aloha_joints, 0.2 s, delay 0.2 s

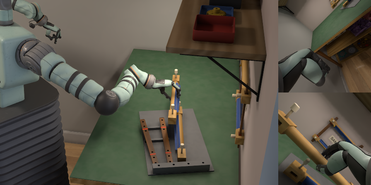R joints 26 68 -33 107 29 -95 120, 530 -471 121, 34 -34 -87, 62 -62 49, 22, tips 13 22 104, 19 57 105, 5 57 104. L joints 54 102 -65 133 83 -37 32, 393 289 158, 0 0 -100, -83 56 0, 0, tips 18 -37 68, 15 -39 104, 5 -37 63. Torso joints 260. Base. Camera -552 -1535 1084, 54 65 -53, 76 -64 -1
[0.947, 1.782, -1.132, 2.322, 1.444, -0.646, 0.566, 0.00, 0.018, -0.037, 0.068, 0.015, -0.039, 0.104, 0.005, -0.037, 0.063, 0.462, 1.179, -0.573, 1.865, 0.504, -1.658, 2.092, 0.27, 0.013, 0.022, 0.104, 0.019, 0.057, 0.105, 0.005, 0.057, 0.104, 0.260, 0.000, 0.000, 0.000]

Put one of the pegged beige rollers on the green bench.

[0.944, 1.780, -1.134, 2.321, 1.440, -0.644, 0.566, 0.00, 0.018, -0.038, 0.068, 0.014, -0.041, 0.105, 0.005, -0.036, 0.063, 0.584, 0.881, -0.613, 1.871, 0.504, -2.023, 2.159, 0.09, 0.014, 0.046, 0.095, 0.018, 0.044, 0.101, 0.004, 0.045, 0.100, 0.261, 0.000, 0.000, 0.000]
